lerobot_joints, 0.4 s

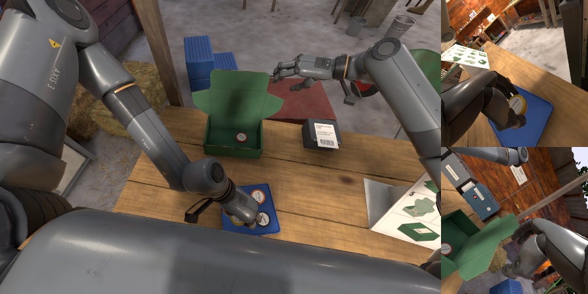R joints 35 55 -22 99 112 -56 -69, 618 -131 261, 36 45 -82, -2 88 47, 58, tips 17 9 123, 27 84 125, 6 84 124, -13 40 67. L joints 98 41 -134 138 -7 -17 75, 208 -32 88, 0 0 -100, 23 97 0, 45, tips 17 -14 124, 26 -75 125, 6 -76 125, -13 -42 57. Torso joints 716. Base. Head 9 59. Camera 117 10 635, 51 8 -86, 15 -99 0
{"right_j1.pos": 35.1, "right_j2.pos": 54.9, "right_j3.pos": -21.8, "right_j4.pos": 99.3, "right_j5.pos": 112.5, "right_j6.pos": -56.4, "right_j7.pos": -68.8, "right_grip.pos": 61, "right_thumb_x.pos": 16.6, "right_thumb_y.pos": 9.4, "right_thumb_z.pos": 123.3, "right_index_x.pos": 27.0, "right_index_y.pos": 84.2, "right_index_z.pos": 124.6, "right_middle_x.pos": 5.6, "right_middle_y.pos": 84.4, "right_middle_z.pos": 124.3, "right_ring_x.pos": -13.1, "right_ring_y.pos": 40.4, "right_ring_z.pos": 66.6, "left_j1.pos": 97.7, "left_j2.pos": 41.2, "left_j3.pos": -134.3, "left_j4.pos": 138.5, "left_j5.pos": -7.2, "left_j6.pos": -16.8, "left_j7.pos": 75.0, "left_grip.pos": 47, "left_thumb_x.pos": 17.0, "left_thumb_y.pos": -14.0, "left_thumb_z.pos": 123.6, "left_index_x.pos": 26.1, "left_index_y.pos": -74.9, "left_index_z.pos": 124.5, "left_middle_x.pos": 5.6, "left_middle_y.pos": -75.7, "left_middle_z.pos": 124.7, "left_ring_x.pos": -13.5, "left_ring_y.pos": -42.0, "left_ring_z.pos": 56.8, "t1.pos": 715.8, "forward.pos": 0.0, "left.pos": 0.0, "turn_left.pos": 0.0, "pan.pos": 8.8, "tilt.pos": 59.0}

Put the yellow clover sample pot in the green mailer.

{"right_j1.pos": 35.1, "right_j2.pos": 54.8, "right_j3.pos": -21.9, "right_j4.pos": 99.2, "right_j5.pos": 112.5, "right_j6.pos": -56.4, "right_j7.pos": -68.8, "right_grip.pos": 61, "right_thumb_x.pos": 16.7, "right_thumb_y.pos": 9.2, "right_thumb_z.pos": 123.3, "right_index_x.pos": 27.3, "right_index_y.pos": 83.9, "right_index_z.pos": 124.6, "right_middle_x.pos": 5.6, "right_middle_y.pos": 84.6, "right_middle_z.pos": 124.3, "right_ring_x.pos": -13.3, "right_ring_y.pos": 40.8, "right_ring_z.pos": 66.2, "left_j1.pos": 106.4, "left_j2.pos": 48.3, "left_j3.pos": -134.0, "left_j4.pos": 135.2, "left_j5.pos": 0.7, "left_j6.pos": -6.5, "left_j7.pos": 75.3, "left_grip.pos": 30, "left_thumb_x.pos": 17.9, "left_thumb_y.pos": -25.7, "left_thumb_z.pos": 122.5, "left_index_x.pos": 26.1, "left_index_y.pos": -69.6, "left_index_z.pos": 123.8, "left_middle_x.pos": 5.6, "left_middle_y.pos": -69.2, "left_middle_z.pos": 123.7, "left_ring_x.pos": -13.4, "left_ring_y.pos": -42.1, "left_ring_z.pos": 56.7, "t1.pos": 715.8, "forward.pos": 0.0, "left.pos": 0.0, "turn_left.pos": 0.0, "pan.pos": 8.7, "tilt.pos": 59.0}
